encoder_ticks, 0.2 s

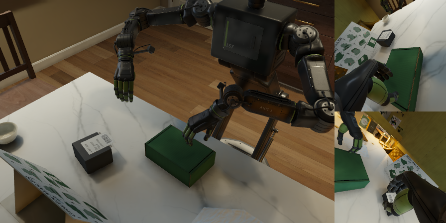R joints 49 69 -48 110 84 -42 -8, 508 -243 951, 24 20 -95, 72 62 31, 30, tips 15 24 124, 21 70 125, 4 70 125, -12 71 122, -27 72 109. L joints 65 39 -71 109 60 -64 19, 473 59 885, 0 2 -100, -66 75 2, 42, tips 15 -18 124, 21 -75 126, 4 -75 126, -12 -75 122, -27 -77 109. Torso joints 392. Base. Camera 1212 498 1713, -61 -48 -64, -62 78 1
2603,2830,1497,3298,3006,1569,1952,30,15,24,124,21,70,125,4,70,125,-12,71,122,-27,72,109,2783,2487,1240,3288,2736,1318,2261,42,15,-18,124,21,-75,126,4,-75,126,-12,-75,122,-27,-77,109,392,0,0,2048

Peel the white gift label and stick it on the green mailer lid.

2603,2829,1496,3299,3003,1569,1956,31,15,24,124,21,70,125,4,69,125,-12,71,122,-27,72,109,2808,2500,1247,3234,2867,1329,2072,41,15,-18,124,21,-75,125,4,-75,126,-12,-75,122,-27,-77,109,392,0,0,2048
